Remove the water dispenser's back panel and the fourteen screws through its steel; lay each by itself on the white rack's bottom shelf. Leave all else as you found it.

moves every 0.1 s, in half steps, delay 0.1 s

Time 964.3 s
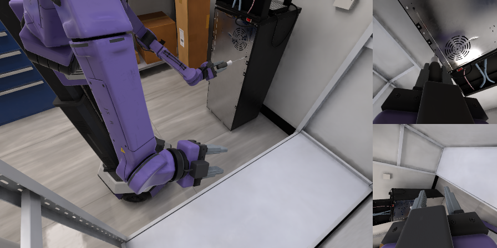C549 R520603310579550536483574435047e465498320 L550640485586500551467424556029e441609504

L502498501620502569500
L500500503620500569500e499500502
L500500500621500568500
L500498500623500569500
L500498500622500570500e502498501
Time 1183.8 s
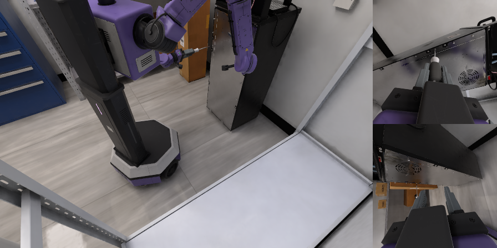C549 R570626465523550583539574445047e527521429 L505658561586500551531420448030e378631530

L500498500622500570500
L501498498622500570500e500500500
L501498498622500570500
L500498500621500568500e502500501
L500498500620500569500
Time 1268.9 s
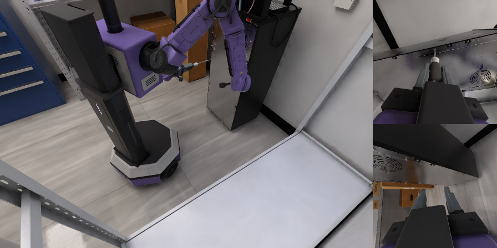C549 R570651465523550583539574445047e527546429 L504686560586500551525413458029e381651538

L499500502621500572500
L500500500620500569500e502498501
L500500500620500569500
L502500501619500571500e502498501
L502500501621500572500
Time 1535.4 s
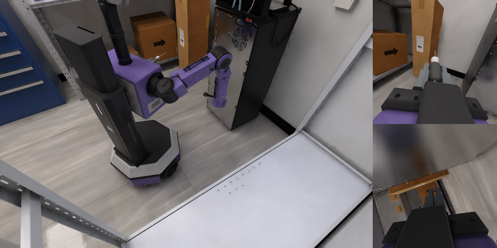C549 R548710514503535594495594466007e536609448 L429687586560500580580505440029e323644541

R521584365468492497500
R518582362468492497500
R516578361468494497500
R513576359468494497500
R511572358468494497500
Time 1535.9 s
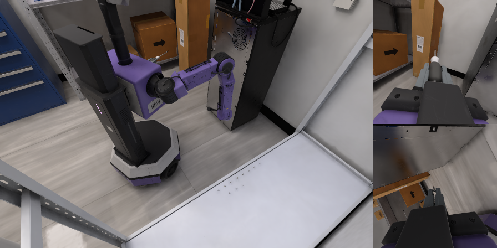C549 R553729485499556583500583444007e540614444 L429687586560500580580505440029e323644541

R509570354468492497500
R508564353468492497500
R504562350469492495500
R501558351468494497500
R498556348468494497500
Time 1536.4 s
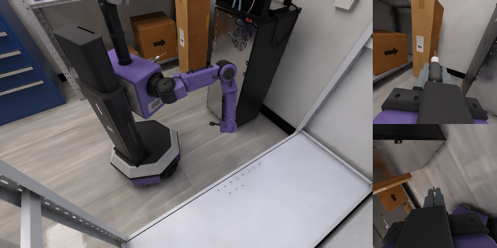C549 R554742456497572569505569428007e542621441 L429687586560500580580505440029e323644541

R495550349468494497500
R494548348468492497500
R491544345468494497500
R490542343469494495500
R487538343469494495500
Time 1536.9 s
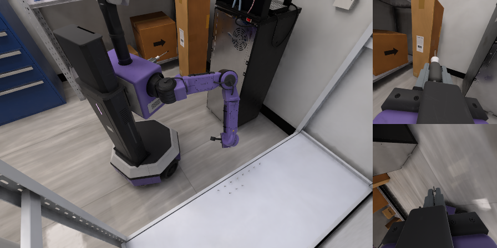C549 R554752426496585552510552415007e545630435 L429687586560500580580505440029e323644541

R487536343469492495500e506542457
R485534343468492497500e505542452
R486532342468494497500
R484532341468494497500
R486532342468494497500
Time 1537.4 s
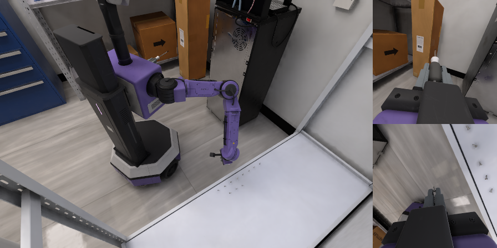C549 R551759395497594533516533407007e546639426 L429687586560500580580505440029e323645541

R485532343468494497500
R485530343469494495500
R486530342469494495500
R486534345469492495500
R489554361472494497500
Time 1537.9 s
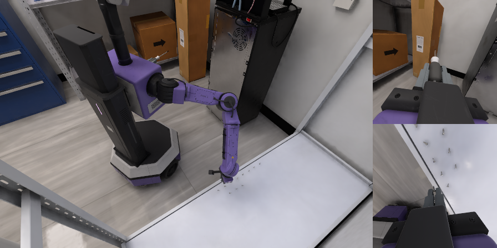C549 R548766363498599513521513403007e545649415 L429687586560500580580505440029e323645541

R490574387477496498500
R494586427484498498500
R496588460
R498576486
R498560496
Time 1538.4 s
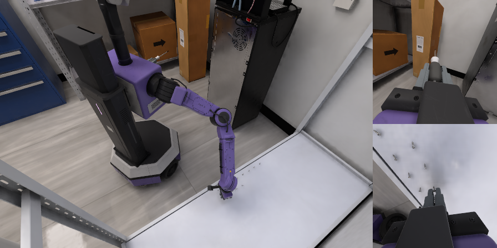C549 R547778346499600501523501403007e538664404 L429687586560500580580505440029e323644541

R497538500
hold
R499508502
hold
hold
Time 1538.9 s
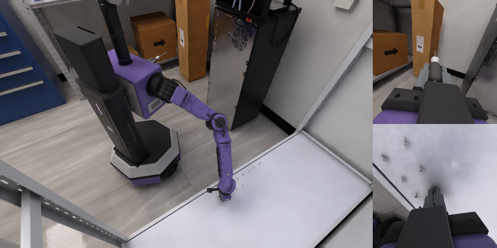C549 R547786345500600500523500403007e533671402 L429687586560500580580505440029e323645541

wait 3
R502500501500500500516
hold
hold
R500500500
R500476503
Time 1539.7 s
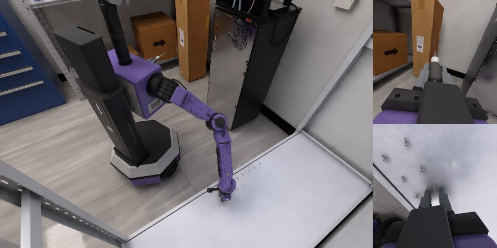C549 R547786345500600500523500403023e533671402 L429687586560500580580505440029e323645541

R501432506e540430509
R502402528507502500500e555398523
R501402567516504502500e554392534
R499424608526506504500e543410546
R502446637533508506500e532428548
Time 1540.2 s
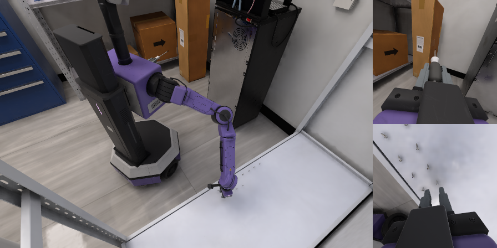C549 R548774349500600503523503403023e540659405 L429687586560500580580505440029e324644541

R505460651536508509500
R505466657537508507500
R506468660537508507500
R506470660537510507500
R506470660539510508500
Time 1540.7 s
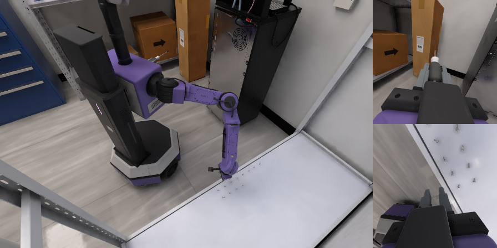C549 R548766377497597525517525405023e545647416 L429687586560500580580505440029e324644541

R508468661539510508500
R508468661539508508500e504460532
R508466661537508507500
R506464660537508507500
R504462658537510507500
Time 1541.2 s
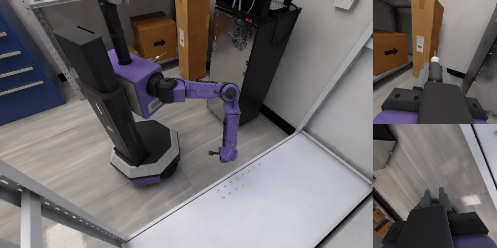C549 R549760409494587548509548413023e546639424 L429687586560500580580505440029e324644541

R504460656540510506500
R502458654540510506500
R502456654538508505500e499476512
R501454653537508507500
R499452652537508507500
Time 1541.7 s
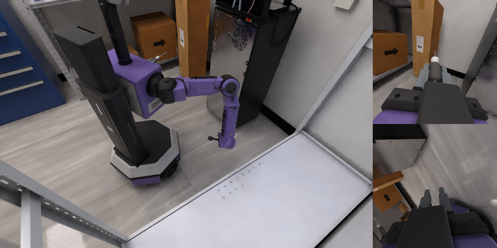C549 R550752440495572569501569428023e546633429 L429687586560500580580505440029e324644541

R497448651537510507500
R496446650537510507500
R496444650537510507500
R495442647537508507500
R494440646537510507500
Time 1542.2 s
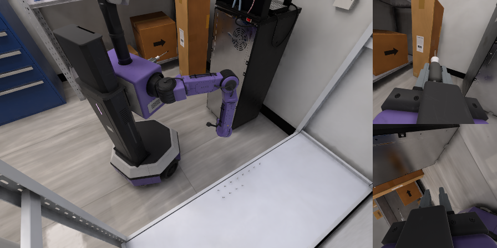C549 R549742470497553585494585447023e545630432 L429687586560500580580505440029e324644541

R492438645537510507500
R489436642537510507500
R489434642538508505500e496512519
R488432639538508505500e494514525
R487430638538510505500
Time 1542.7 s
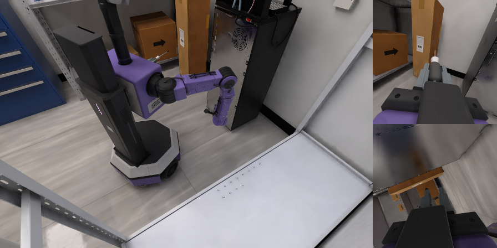C549 R547730499500530595487595471023e544630437 L429687586560500580580505440029e324644541

R485428637537510507500
R485428634537510507500
R485426634537510507500
R485426634537510507500
R483426633537510507500
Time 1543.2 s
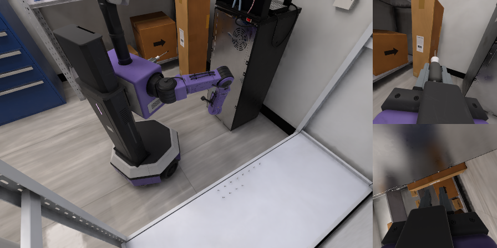C549 R544716526506505600481598496023e542633445 L429687586560500580580505440029e324644541

R483426633535510506500
R483426633535510506500
R483426630535510506500
R483426630537510507500
R484430622534508507500
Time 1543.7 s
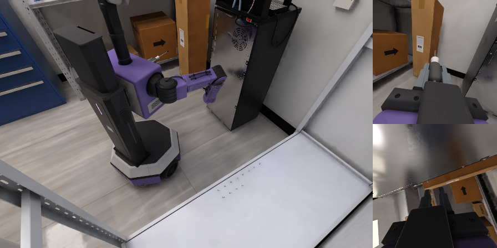C549 R541701553512480597478595522023e535639457 L429687586560500580580505440029e324644541

R486440608530508507500
R489454581522506504500
R493472547513504502500
R498488520
hold
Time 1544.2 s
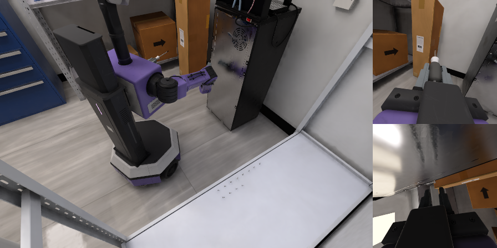C549 R538690573518463591476588541023e525647468 L429687586560500580580505440029e324644541

hold
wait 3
R499500502
hold
hold
hold
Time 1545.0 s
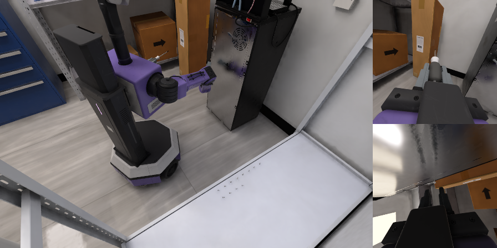C549 R538690574518462591476588541023e524647468 L429687586560500580580505440029e324644541

R506490526
R511480550
R511474560
R510478551
R506486536
R505490524
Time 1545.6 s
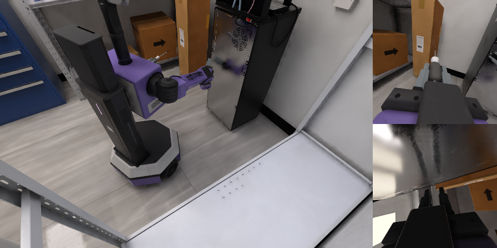C549 R540686581518462591476588542023e520649472 L429687586560500580580505440029e324644541

hold
hold
hold
hold
R500500500500500500477
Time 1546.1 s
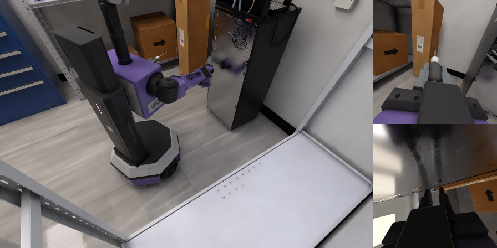C549 R540685584518462591476588541023e518650473 L429687586560500580580505440029e324644541

hold
hold
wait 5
R498498499
R497498498
R495498496
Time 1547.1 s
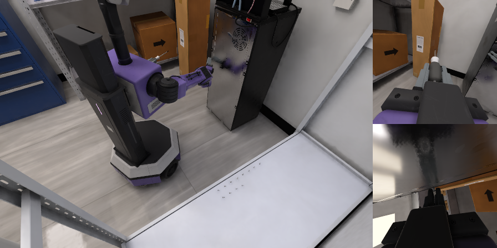C549 R540685584518462591476588541007e518650473 L429687586560500580580505440029e324644541

hold
R497500498
hold
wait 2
R487500493
R473500483
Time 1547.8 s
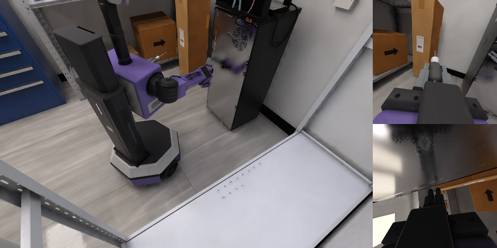C549 R539685584518462591476588541007e518650473 L429687586560500580580505440029e324644541

R456508461497500500500e531472481
R450518439493500500500
R463538414483498500500
R483558394474494499500
R502572381468494499500
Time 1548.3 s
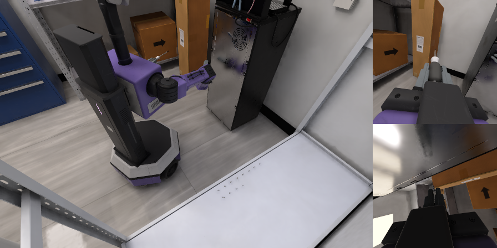C549 R532688576518466592475589538007e524644469 L429687586560500580580505440029e324644541

R510580374467494498500
R512584371464494499500
R512586371464494499500
R515586370464494499500
R515584370464494499500
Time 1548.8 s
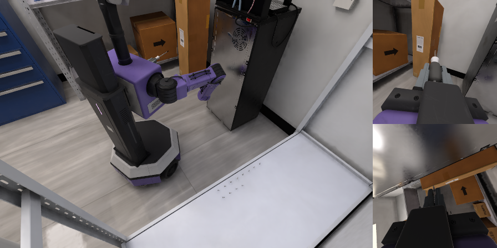C549 R534703552514488598475596515007e535637457 L429687586560500580580505440029e324644541

R513586369463494500500
R513584369463494500500e528490441
R513584366463494500500e524488446
R514584365463494500500
R510580362464492499500
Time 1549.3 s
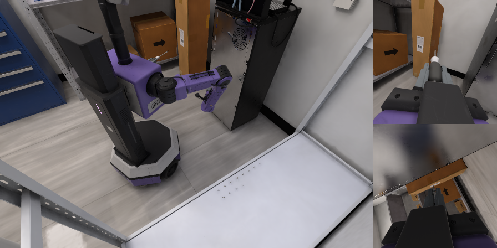C549 R537719526511512599476597491007e541634446 L429687586560500580580505440029e324644541

R510576362464494499500
R507574360461494499500
R506572359461494499500
R505568356461494499500
R504566355463494500500
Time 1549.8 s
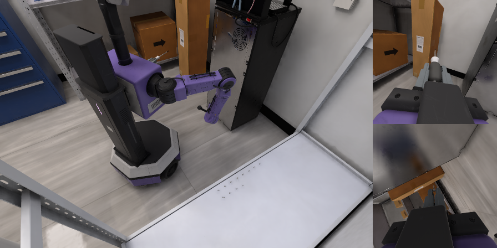C549 R539735499507536593478591466007e544632438 L429687586560500580580505440029e323645541

R502562354463494500500
R499558351464494499500
R497554350462494498500
R494552350462494498500
R494548350463494500500e505506476
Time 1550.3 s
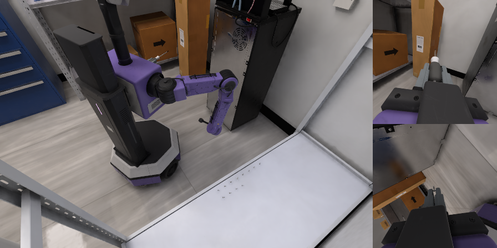C549 R539747470504558581480580443007e545632434 L429687586560500580580505440029e323645541

R492546347463496500500e504512478
R491540345463496500500
R488538346464494499500
R488534346464494499500
R486530345464494499500
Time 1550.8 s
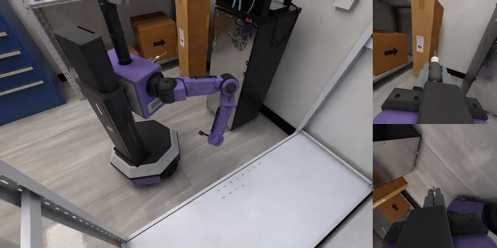C549 R538756440501577564483563425007e546634430 L429687586560500580580505440029e324644541

R486528345464494499500
R483524345464494499500
R483524345464494499500
R483522342464496499500
R483522342464496499500
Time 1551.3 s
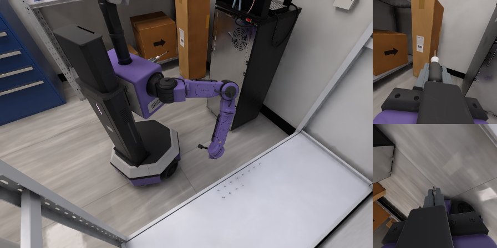C549 R535761409500590544487544411007e546639425 L429687586560500580580505440029e324644541

R483520342464496499500e496534460
R483520342464494499500
R483520342464494499500
R483520342464494499500
R482524347466496500500
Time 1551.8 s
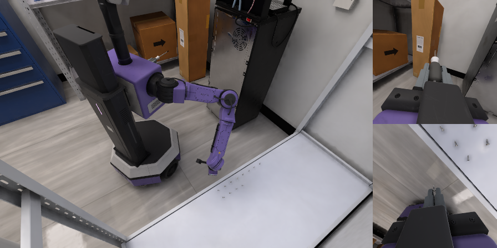C549 R532766378500598522491521403007e545647417 L429687586560500580580505440029e324644541

R487544365468496499500
R489568389474496499500
R493584428483498500500
R495584462
R498572486
